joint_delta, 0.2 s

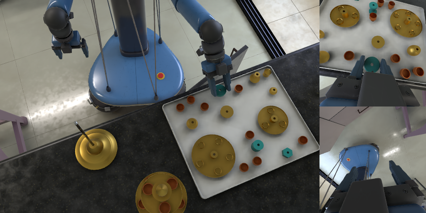R joints 1 -30 140 0 -110 -2, 240 -220 -1, 0 0 -100, 0 -100 0, 94. L joints 17 -14 128 -1 -73 2, 459 334 44, 61 20 -76, 31 -95 0, 47. Torso joints 639. Base. Camera 910 74 1062, -37 3 -93, 8 100 0

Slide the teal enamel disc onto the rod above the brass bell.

R501500500500500499500 L443526540463432549491 B500500500
